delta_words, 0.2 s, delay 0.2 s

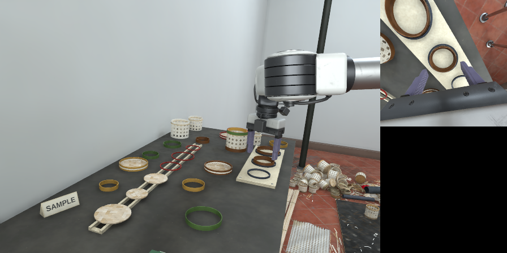R 252 308 903, 0 100 0, 73 0 -69, 80. Base. Camera 357, 1 25 97, 100 -5 0

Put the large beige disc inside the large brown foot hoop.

R left 77 up 13 near 65 tipaway 0 open 7 B500500500
